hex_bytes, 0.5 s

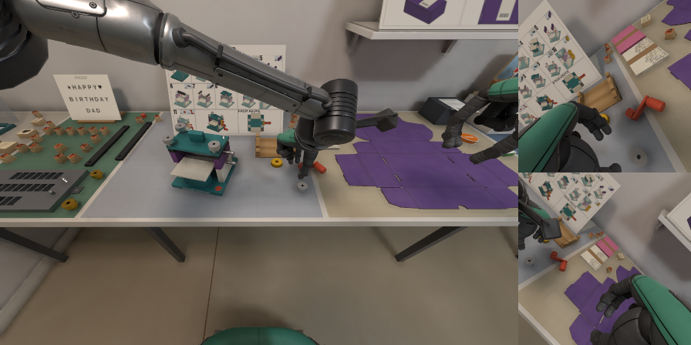R 338 174 224, 0 100 0, -20 0 98, 24, tips 15 27 125, 23 66 126, 6 67 126, -10 41 66, -21 39 59. L 97 304 313, -1 100 -1, 14 -1 -99, 40, tips 16 -19 124, 24 -75 126, 6 -74 126, -10 -40 66, -22 -39 59. Base. Head 0 32. Camera 389, 0 72 69, 100 0 0

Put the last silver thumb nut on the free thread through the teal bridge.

800800800800800800BEC8008008008008008008008008008008008008008008008F08878BC7FE800696931800800800800800800800800800800800800800800800800800800800800
